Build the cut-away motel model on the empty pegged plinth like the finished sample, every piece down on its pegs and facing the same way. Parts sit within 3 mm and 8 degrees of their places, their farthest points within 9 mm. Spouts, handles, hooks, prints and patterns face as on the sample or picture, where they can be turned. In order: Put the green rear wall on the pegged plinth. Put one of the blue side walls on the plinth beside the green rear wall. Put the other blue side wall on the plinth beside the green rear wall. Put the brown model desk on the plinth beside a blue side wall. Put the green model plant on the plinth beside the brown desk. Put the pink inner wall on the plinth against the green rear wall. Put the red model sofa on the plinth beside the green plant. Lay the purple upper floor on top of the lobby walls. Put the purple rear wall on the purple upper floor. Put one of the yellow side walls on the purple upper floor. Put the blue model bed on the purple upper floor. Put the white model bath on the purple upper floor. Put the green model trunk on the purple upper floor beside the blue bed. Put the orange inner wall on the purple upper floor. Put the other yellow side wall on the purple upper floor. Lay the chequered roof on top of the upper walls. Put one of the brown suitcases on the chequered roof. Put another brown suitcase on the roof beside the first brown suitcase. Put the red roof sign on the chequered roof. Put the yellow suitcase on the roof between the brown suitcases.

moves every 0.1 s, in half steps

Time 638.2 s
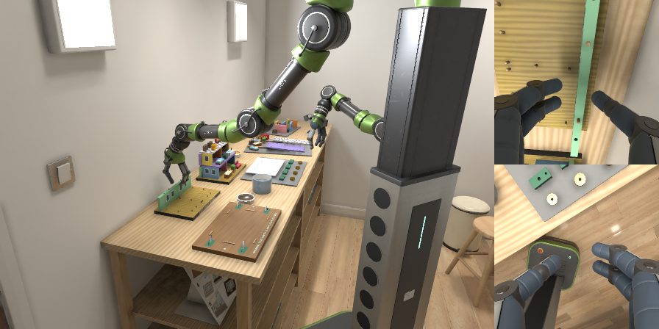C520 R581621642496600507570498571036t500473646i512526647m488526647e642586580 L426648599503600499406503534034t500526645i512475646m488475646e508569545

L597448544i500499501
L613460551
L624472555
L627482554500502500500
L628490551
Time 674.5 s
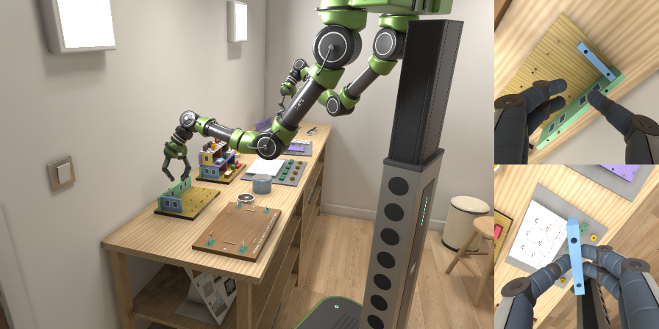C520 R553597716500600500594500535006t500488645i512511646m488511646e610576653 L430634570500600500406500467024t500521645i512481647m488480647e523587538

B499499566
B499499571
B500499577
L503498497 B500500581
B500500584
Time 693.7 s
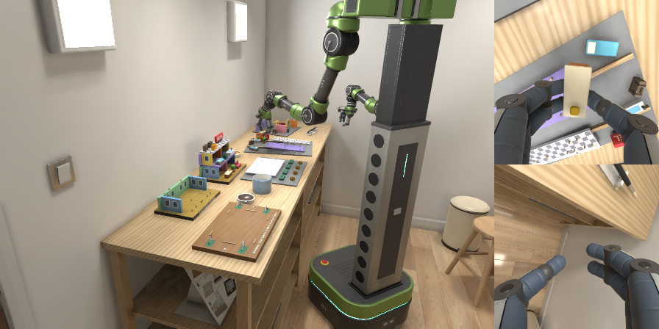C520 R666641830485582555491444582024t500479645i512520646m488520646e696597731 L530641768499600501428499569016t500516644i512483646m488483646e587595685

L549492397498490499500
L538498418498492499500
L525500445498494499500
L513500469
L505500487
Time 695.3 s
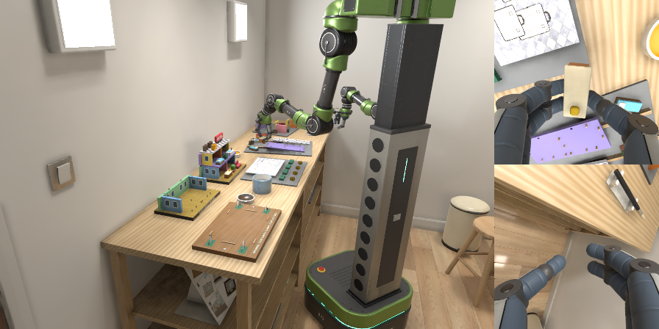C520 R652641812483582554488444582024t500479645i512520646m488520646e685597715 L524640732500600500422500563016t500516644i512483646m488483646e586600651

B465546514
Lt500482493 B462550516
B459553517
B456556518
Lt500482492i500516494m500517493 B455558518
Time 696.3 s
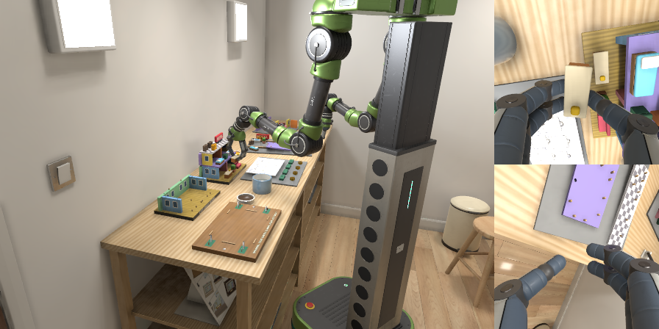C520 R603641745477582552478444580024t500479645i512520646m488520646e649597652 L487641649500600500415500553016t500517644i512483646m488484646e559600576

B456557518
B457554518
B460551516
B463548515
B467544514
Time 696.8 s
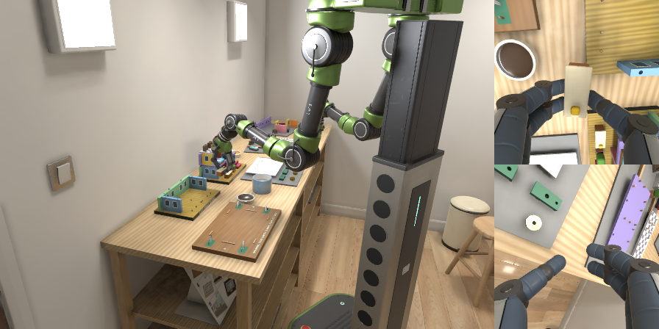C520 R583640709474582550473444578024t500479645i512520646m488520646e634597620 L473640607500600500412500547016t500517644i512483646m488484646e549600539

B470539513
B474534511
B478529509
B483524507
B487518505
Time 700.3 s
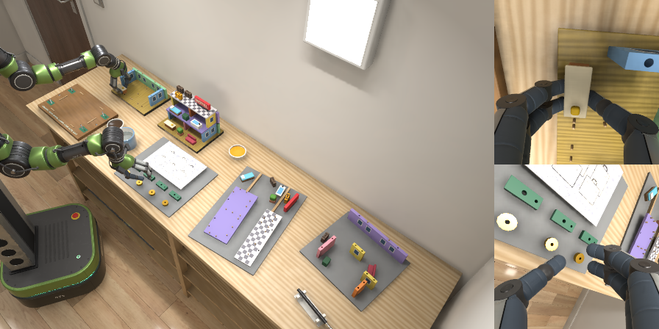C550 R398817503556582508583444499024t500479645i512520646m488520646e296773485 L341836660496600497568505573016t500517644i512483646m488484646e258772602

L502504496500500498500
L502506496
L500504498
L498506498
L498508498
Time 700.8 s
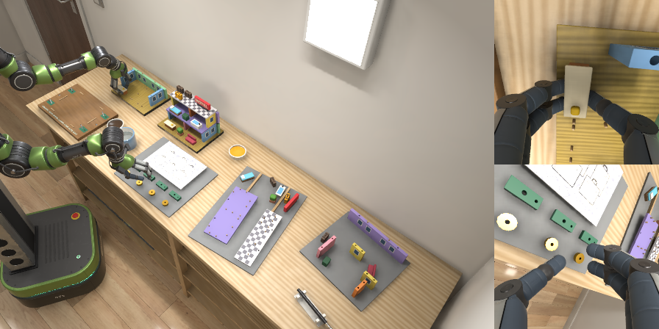C550 R398817503556582508583444499024t500479645i512520646m488520646e296773485 L341837660497600497568505573016t500517644i512483646m488484646e258772602

L496512498
L498514498
L496518498
L498514498
hold
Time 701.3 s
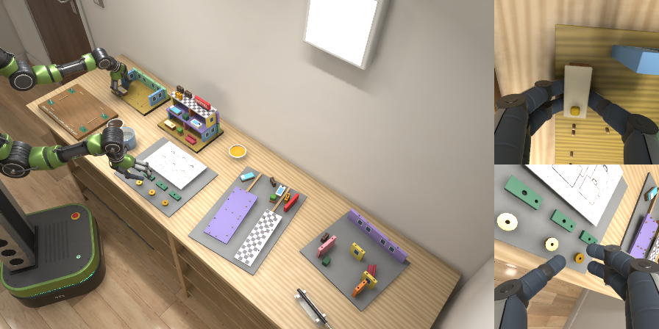C550 R398817503556582508583444499024t500479645i512520646m488520646e296773485 L341840660497600497568505573016t500517644i512483646m488484646e258772602

Lm500517493
L496508498500500500500
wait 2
L498506498t500487495i500513495m500513495
L500504498t500495499i500504499m500505499
L500502498t500501500i500499500m500499500
L500500500t500502500i500498500m500498500
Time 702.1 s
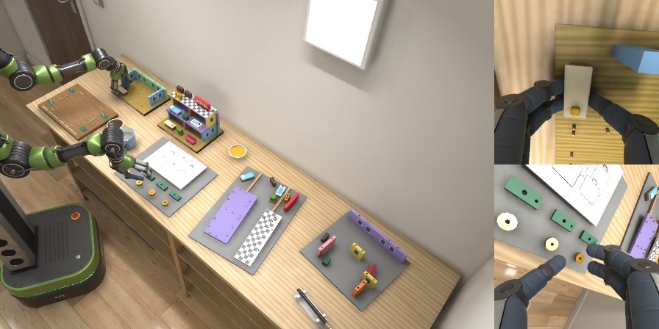C550 R398817502556582508583444498024t500479645i512520646m488520646e296773485 L341840660497600497568504573018t500518645i512482646m488483646e258772602

Lt500503500i500497500m500497500
L500494500t500504500i500496500m500496500
L498478500t500509500i500492500m500492500
L498458498i500494500
L502432494
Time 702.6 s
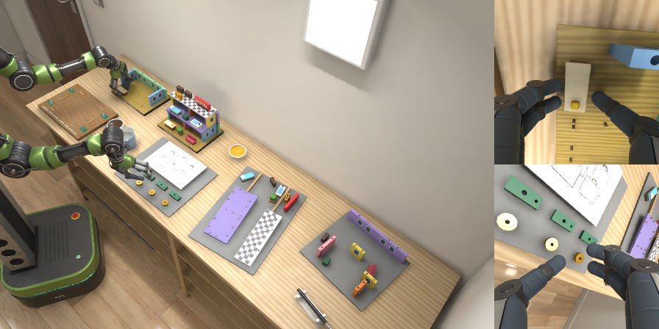C550 R398817502556582508583444498024t500479645i512520646m488520646e296773485 L341836660497600497568504573035t500527645i512474646m488474646e258772602

L508414484t500502501
L524410464500502500500
L538418440502504498500i500499500
L552436420502506498500
L558454406502506498500
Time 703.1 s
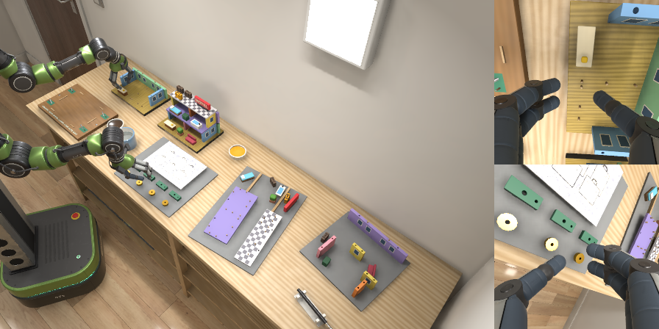C550 R398817503556582508583444499024t500479645i512520646m488520646e296773485 L347821651498600498570503572038t500528646i512473646m488473646e259772600

L562470400502506498500
L562482396502506498500
L560490400502506498500
L554494408502506498500
L542498424
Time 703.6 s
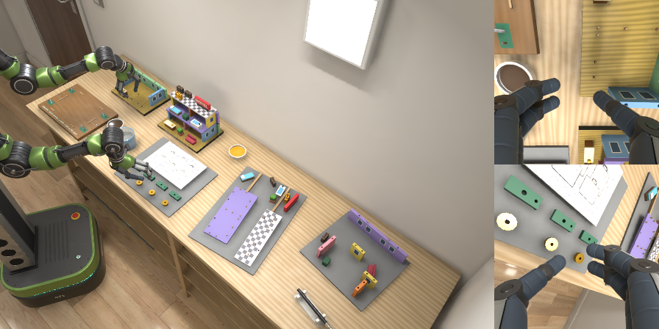C550 R398817502556582508583444498024t500479645i512520646m488520646e296773485 L361817629499600500573501568038t500528646i512473646m488473646e265771595

L530498444500504498500
L516498466
hold
L500498496500500498500
hold
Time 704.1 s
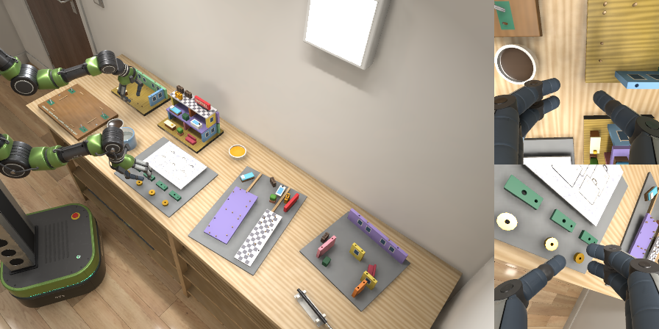C550 R398817502556582508583444498024t500479645i512520646m488520646e296773485 L364816623500600500574500567038t500528646i512473646m488473646e267770593

hold
hold
B501497501
B502493502
B504488504
B505484505
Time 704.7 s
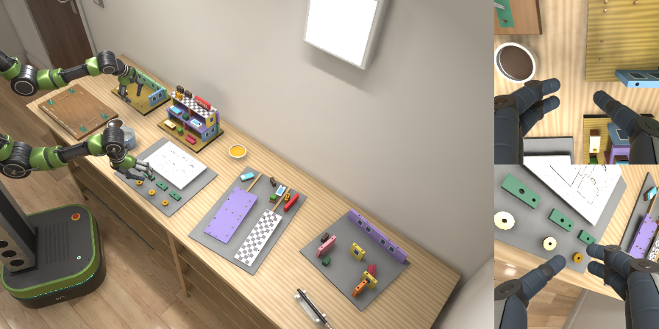C550 R398816502556582508583444499024t500479645i512520646m488520646e298773483 L365817622500600500574500568038t500528646i512473646m488473646e268770591

B506479506
B507474508
B509469509
B511465511
B512461512
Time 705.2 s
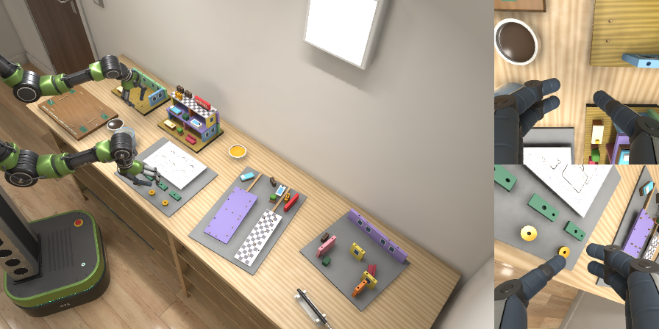C550 R408816495556582510583444501024t500479645i512520646m488520646e307773474 L371816614500600500572500570038t500528646i512473646m488473646e275770580

B513457514
B515453515
B516449516
B517446517
B517442518
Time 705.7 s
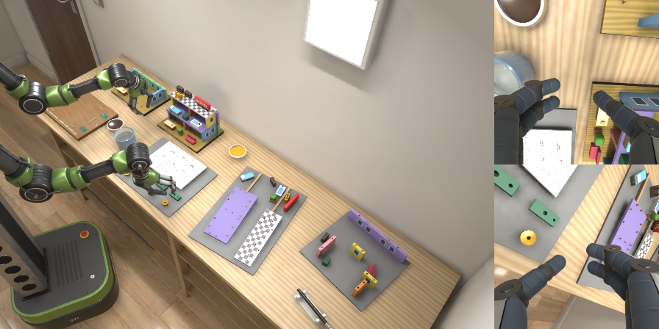C550 R425817483555582513583444506024t500479645i512520646m488520646e325773457 L381817600500600500568500574038t500528646i512473646m488473646e287770562

B519439519
B520436519
B521435520
B521432521
B522430522
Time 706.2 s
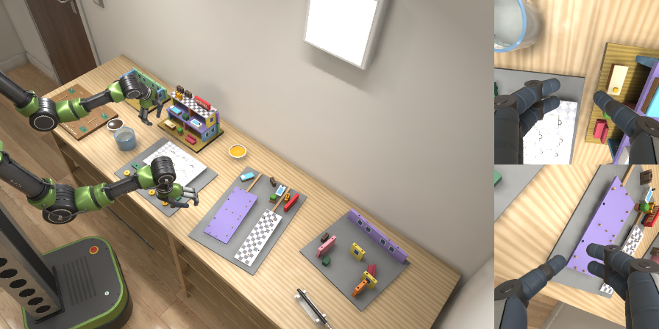C550 R448817469554582517582444512024t500479645i512520646m488520646e350773436 L396817583500600500562500578038t500528646i512473646m488473646e305770538

B523428523
B523427523
B523426523
B524425523
B524424524
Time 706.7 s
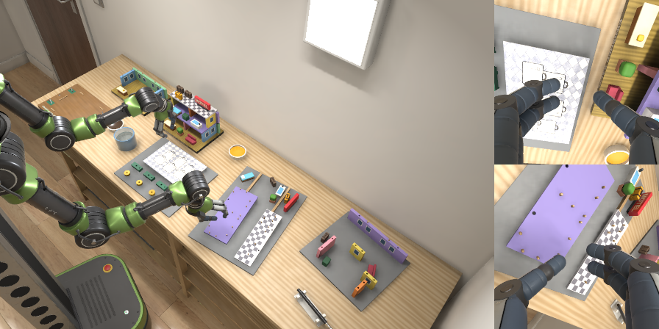C550 R475817456553582521581444518024t500479645i512520646m488520646e381773415 L414816565500600500556500583038t500528646i512473646m488473646e327770512

B524424524
B524425524
B524426523
B523426523
B523427523
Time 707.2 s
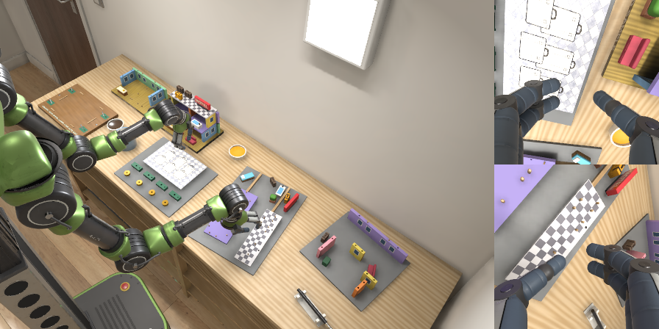C550 R505817444551582525579444525024t500479645i512520646m488520646e414773395 L435817548500600500548500587038t500528646i512473646m488473646e352770488

B522428523
B522430522
B521432521
B521435520
B519438519
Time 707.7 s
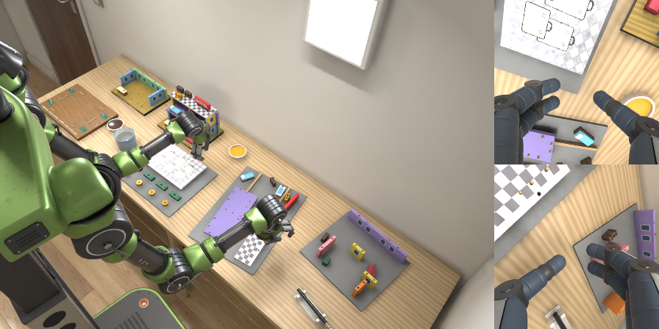C550 R533817435548582529577444531024t500479645i512520646m488520646e446773380 L455816533500600500541500591038t500528646i512473646m488473646e377770468

B519440519
B518443518
B517446517
B515450515
B514454514
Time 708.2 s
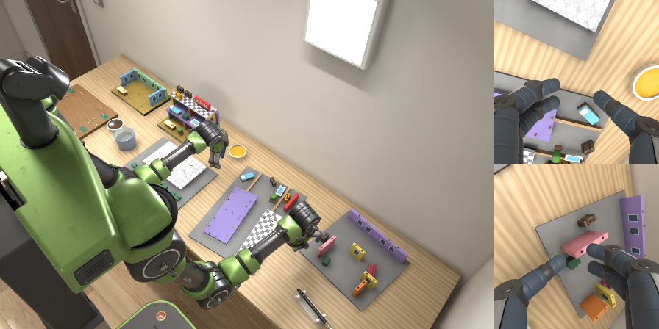C550 R556817430546582532575444536024t500479645i512520646m488520646e473773369 L472816523500600500536500593038t500528646i512473646m488473646e398770453

B512458513
B511462512
B510467511
B509471509
B508476508
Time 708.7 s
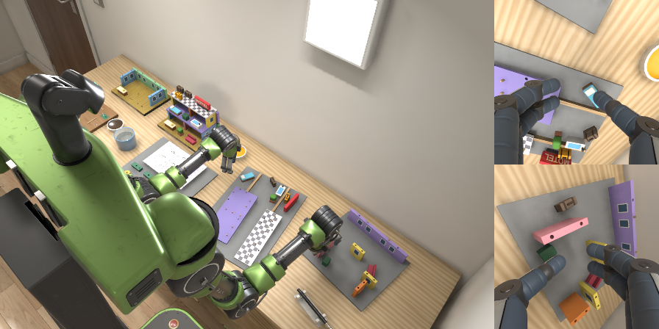C550 R571817428545582534573444539024t500479645i512520646m488520646e490773363 L483816517500600500532500595038t500528646i512473646m488473646e412771443

B506480506
B505485505
B503490503
B501495502
hold
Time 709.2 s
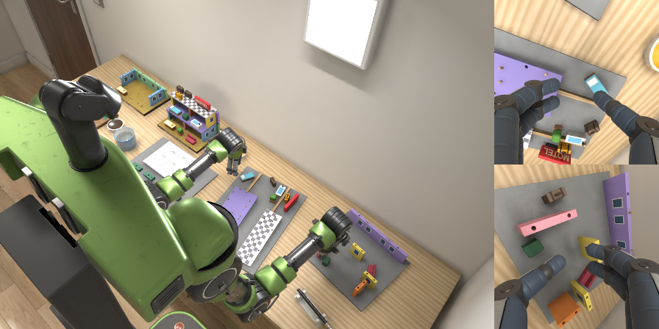C550 R577817427544582535572444540024t500479645i512520646m488520646e497773361 L488816515500600500530500595038t500528646i512473646m488473646e418771440

hold
hold
hold
hold
hold
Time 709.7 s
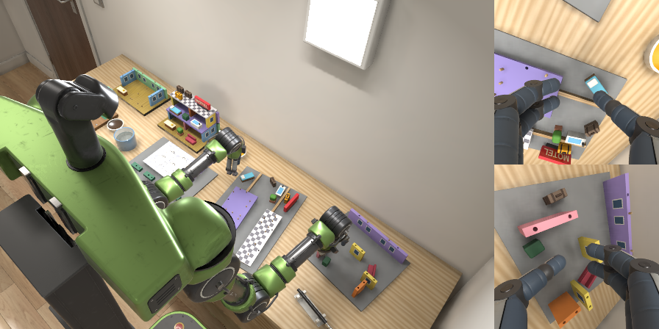C550 R576817427545582535572444540024t500479645i512520646m488520646e497773361 L487817515500600500530500595038t500528646i512473646m488473646e418770440

hold
hold
L500498498t500499500m500501500
L516498490502502498500t500497499i500501500m500502500
L538498480504502498500t500492498i500505499m500505499
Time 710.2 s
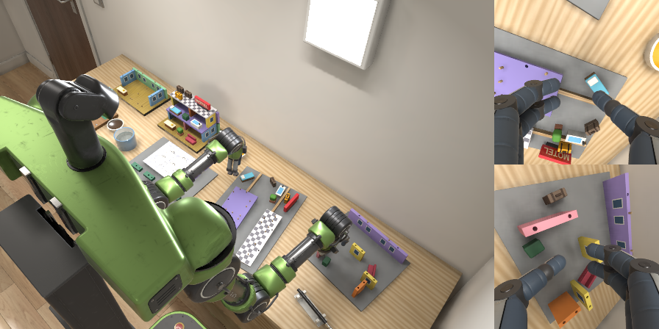C550 R576817427545582535572444540024t500479645i512520646m488520646e497773361 L488816514500600500530500595037t500527645i512473646m488474646e418770440

L564498464508504496500t500497500i500502500m500502500
L584500452512506496500t500494499i500505499m500505499
L598502442514506494500t500503501i500499501m500499501
L606506438516508494500
L608514436516506494500
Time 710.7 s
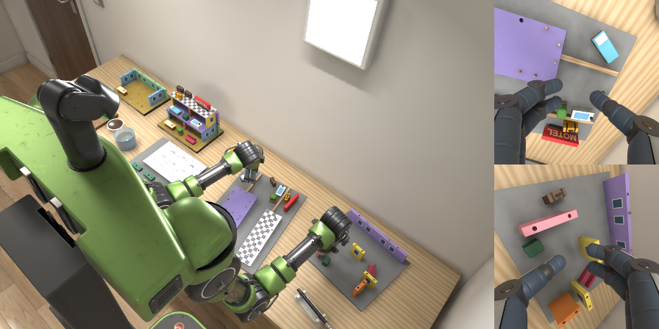C550 R576817427545582535572444540024t500479645i512520646m488520646e497773361 L508817504503599510534490593032t500525645i512475647m488476647e424769438

L606524436516506494500
L594540442514506494500t500501500m500499500
L576552450510504496500
L546558468506502496500
L524552482
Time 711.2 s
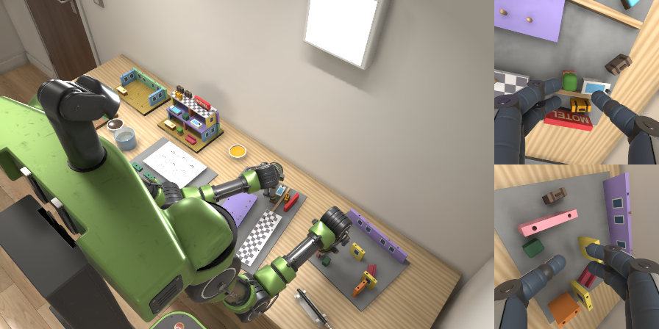C550 R576817427545582535572444540024t500479645i512520646m488520646e497773361 L525827494507598518537481591034t500526645i512475647m488475647e435765435

L504536494
hold
hold
hold
hold
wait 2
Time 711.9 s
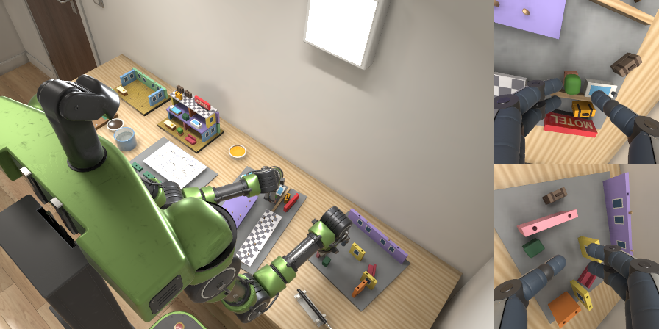C550 R576817427545582535572444540024t500479645i512520646m488520646e497773361 L525830493507598518537481591034t500526645i512475647m488475647e436764435

hold
L496498500
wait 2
L496508500
L496518500
L496532500
L498536500
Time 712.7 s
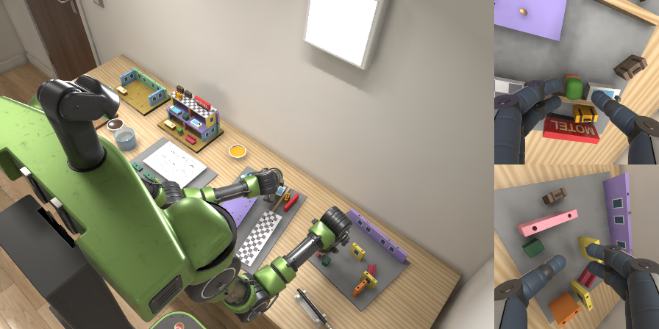C550 R576817427545582535572444540024t500479645i512520646m488520646e497773361 L525834494507598518536481591034t500526645i512475647m488475647e436764435

L498534500
L498524500
hold
hold
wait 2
Rt500494500i500506500m500506500 Lt500492500i500509500m500506500
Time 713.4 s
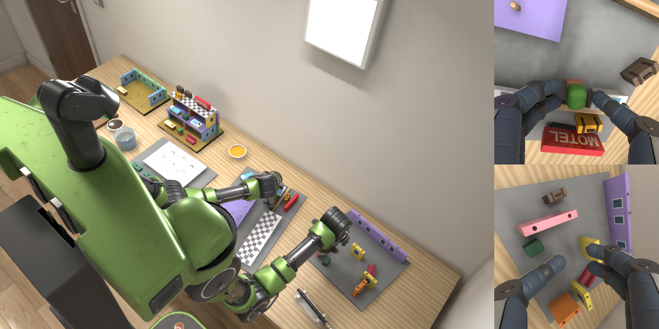C550 R576817427545582535572444540024t500479645i512520646m488520646e497773361 L525838494507598518536481591034t500526645i512475647m488475647e437763436

Lt500490500i500511500
Lt500495500i500506500m500506500
Lt500495500i500505500m500506500
Lt500495498i500505498m500504498
Lt500484493i500513495m500511495
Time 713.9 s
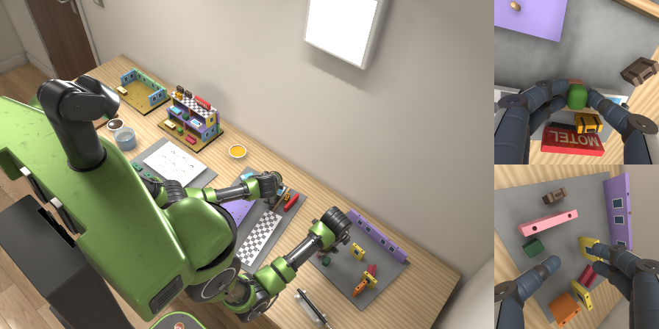C550 R576817427545582535572444540035t500473645i512525646m488525646e497773361 L525838494507598518537481591019t500519646i512483647m488481647e437763436

Lt500476488i500520491m500518492
Lt500478489i500519492
R498498500498498498500 L498488500i500520491m500518493
R498498502494492496500 L496466500t500479490i500521491m500520492
R498500504490484494500 L496438502500496498500t500478489i500522490
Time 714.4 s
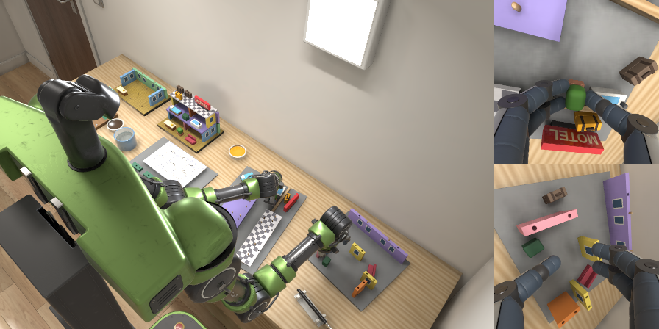C550 R576817427545582535572444541036t500473645i512526646m488525646e497773361 L525837494507598518536481591016t500516644i512483647m488481646e437764435

R496500506486476490500 L492410504500488496500
R494498508482468488500 L490404508500478494500
R494498508480464486500 L484416512500466490500
R494498508478460486500 L482440514500458488500m500521492
R494498508478460488500 L480462516498454488500i500523490
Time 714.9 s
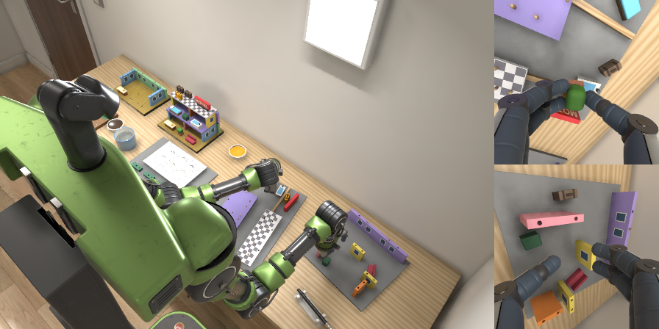C550 R576817429544583534555445563036t500473645i512526646m488525646e497772363 L523820496510598519519479596016t500515644i512483647m488481646e434765434

R494498510478460490500 L480476516498452488500
R494496510478460490500 L480486516498452486500t500478490
R494498510476460492500 L480492516498452486500
R494498508476460494500 L480496516498454486500
R494498508474460496500 L482498516498454486500
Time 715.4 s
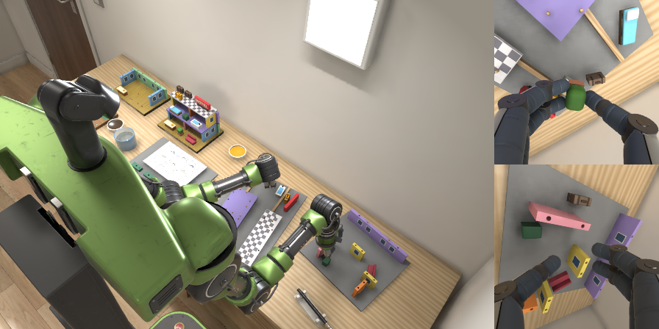C550 R575817431539586532530455584036t500473645i512526646m488525646e497771367 L519816499512597521483481597016t500516644i512483647m488482646e436764436

R494496508476460498500 L482498516498454486500
R496496510474460500500 L480498514496454486500
R494498510474460502500 L480498514496454486500t500479491i500522490m500520492
R496498510474460504500 L480498514496454484500
R496496510474460506500 L480498516496452484500
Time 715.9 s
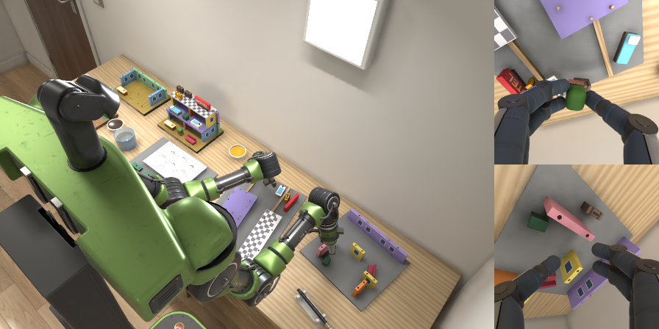C550 R574817433530592526502472596036t500473645i512526646m488525646e500769371 L516816503515596523450487586016t500516644i512483647m488482646e437763438

R496496508474462508500 L480498516496454484500
R496496508474462510500 L480498516494454484500
R496498508474464512500 L480500514494454484500
R496498510474464514500 L480500514494454484500
R496498510474462514500 L480498514494454484500
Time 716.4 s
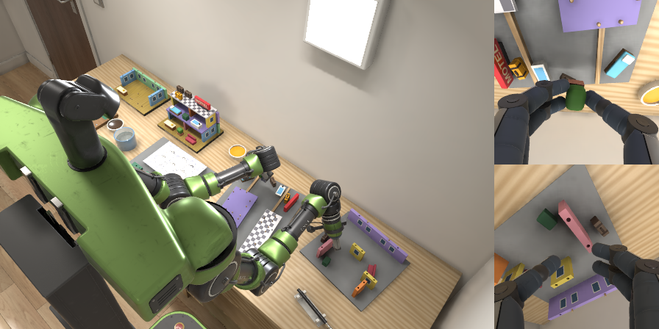C550 R573817434517598514477490597036t500473645i512526646m488525646e504765378 L512817506518595526423498564016t500516644i512483647m488482646e438761441

R496500508478460514500 L480498516494454482500t500480491i500521490m500519492
R496502508482458512500 L480498516494454482500
R494506508484458512500 L480498514492456482500
R494510508486458510500 L480498514492456482500
R494516508488460510500 L478498514492456482500
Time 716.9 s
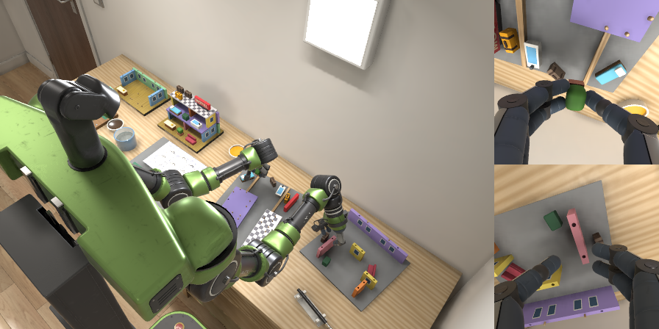C550 R573818436505600503449500586036t500473645i512526646m488525646e506762382 L509816510522594528407511535016t500516644i512484647m488482646e438761444

R496526506492468508500 L480498514492456482500
R496536504496478506500 L480498514492456482500
R498536500498488502500 L480498514492456482500
R498522500500494500500 L480498514492456482500
L478498514492456480500
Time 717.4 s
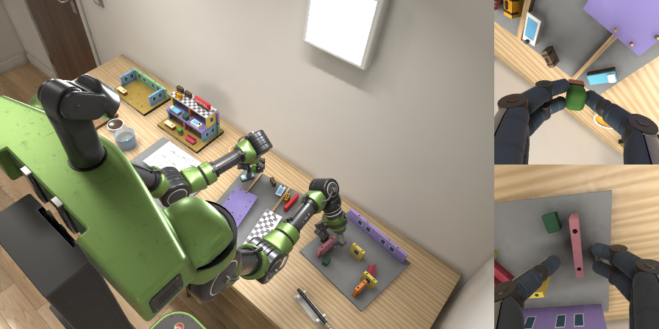C550 R572825437500600499436501577036t500473645i512526646m488525646e506762383 L505816513525592530403525503016t500516644i512484647m488482646e436761447

L480500514492456478500
L480500514492456478500
L480498514492458476500
L480498514492458476500
L480498512492458476500i500522490m500520492
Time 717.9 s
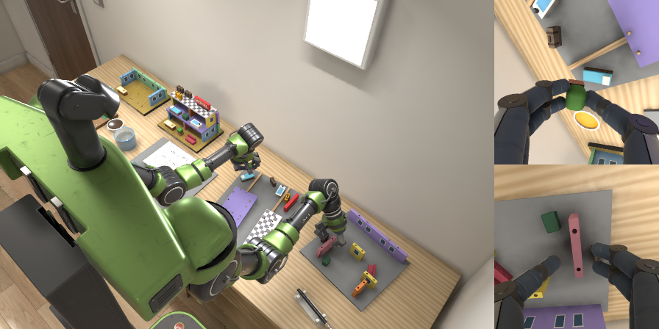C550 R572825437500600500436501577036t500473645i512526646m488525646e506762383 L501816516530589533413540471016t500516644i512484647m488482646e432762449

L480498512490458478500
L480498514488458478500
L480498514486458480500
L480500514486458480500
L480498514486460482500
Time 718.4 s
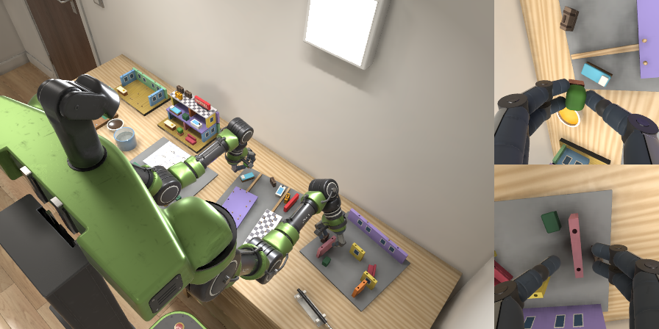C550 R572825437500600500436501577036t500473645i512526646m488525646e506762383 L497816519532588536433548443016t500516644i512484647m488482646e428763450

L482498512486462484500
L484498510486466486500
L486498508488474488500
L490498504492482492500
L494498502
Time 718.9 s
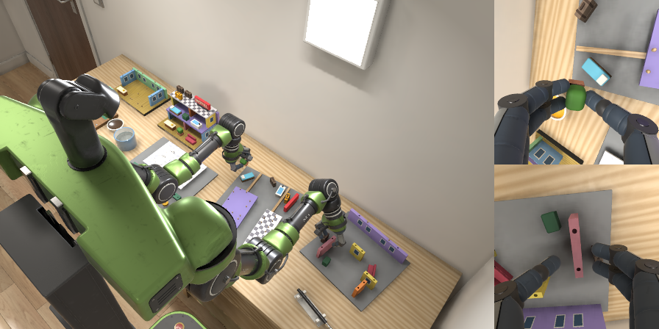C550 R572825437500600500436501577036t500473645i512526646m488525646e506762383 L494816522533588535454547425016t500516644i512484647m488482646e425764452

L498498500500496498500
hold
hold
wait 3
L500500496
hold
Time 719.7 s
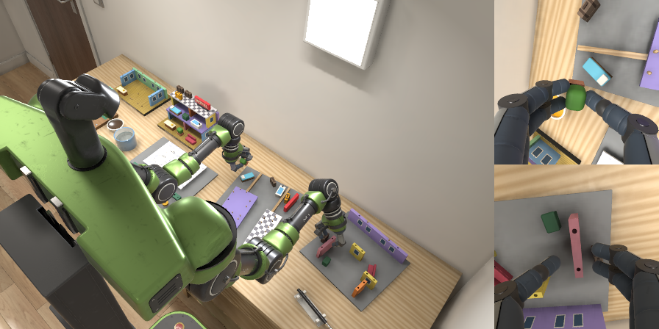C550 R572825437500600500436501577036t500473645i512526646m488525646e506762383 L494816522533587536455548424016t500516644i512484647m488482646e425764452

hold
hold
hold
R498508498t500504500i500496500m500496500
R496520496
R496532496t500504500i500496500m500496500
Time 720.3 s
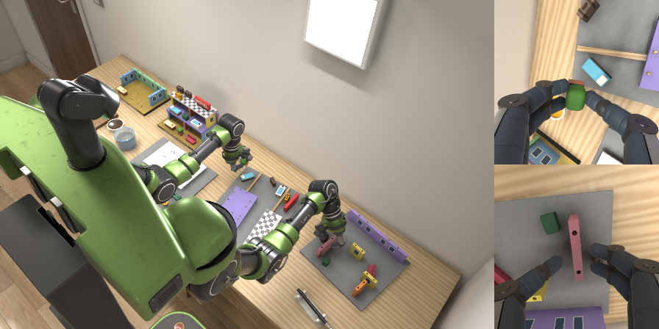C550 R572827437500600500436501577029t500476645i512523646m488522646e506762383 L494817522533587536455548424016t500516644i512484647m488482646e425764452

R498536498t500504500i500496500m500496500
R498532498t500504500i500496500m500496500
R498522498t500504500i500496500m500496500
R498510498502500500500t500504500i500496500m500496500 Lt500481492i500523489
Rt500504500i500496500m500496500
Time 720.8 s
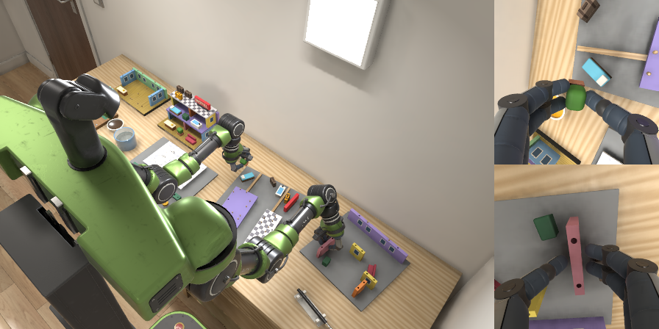C550 R572832437500600500436500577018t500482645i512517646m488517646e507761384 L494817522533587536455548424016t500516644i512484647m488482646e425764452

Rt500504500i500496500m500496500
Rt500504500i500496500m500496500
Rt500504500i500496500m500496500
Rt500504500i500496500m500496500
R500496498t500504499i500497499m500497499 L498494498
R500482498t500515493i500488495m500488495 L496478498504498496500
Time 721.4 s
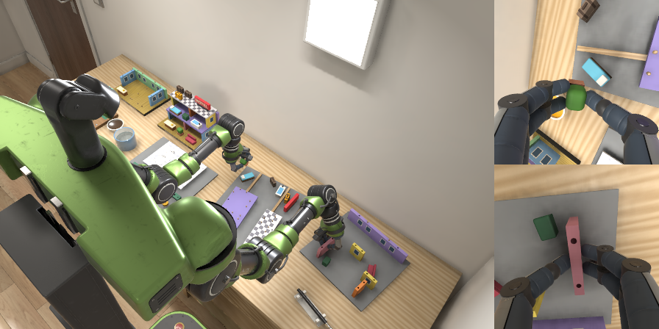C550 R572832437500600500436500577009t500486645i512513647m488513647e507761384 L494816522533587536455548424016t500516644i512484646m488482646e425764452

R500462498t500524486i500481490m500481490 L496460498508494490500
R502434494500504498500t500522487i500482491m500482491 L492448500506486482500
R508416486502508498500t500522488i500481491m500481491 L488444502502476478500
R518410470504518496500t500523487i500479490m500479490 L484452506494468478500
R530416454506526496500t500524487i500478490m500478490 L484462508486462480500
